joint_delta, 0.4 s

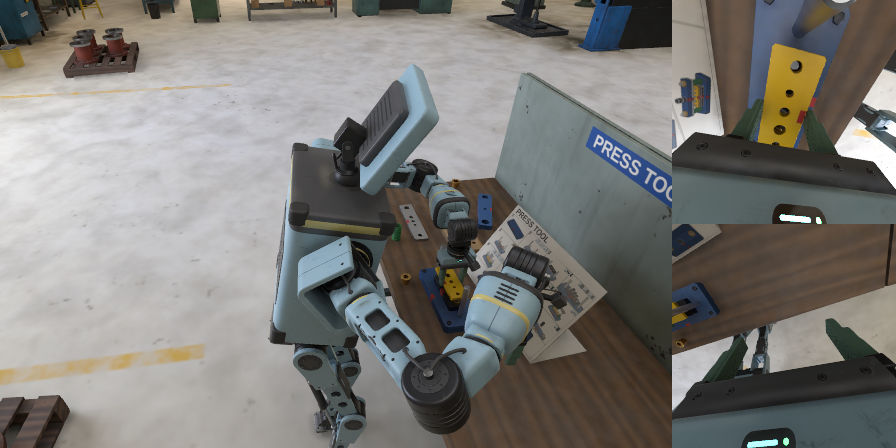R joints 131 73 -101 122 107 -100 50, 345 -350 315, 0 1 -100, 0 -100 -1, 110. L joints 85 23 -89 108 75 -89 0, 382 53 95, 0 0 -100, -100 -10 0, 56. Torso joints 505. Base. Camera -54 -941 1087, 5 80 -60, 100 -6 0

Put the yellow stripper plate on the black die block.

L499498499497499499499490 B500500500
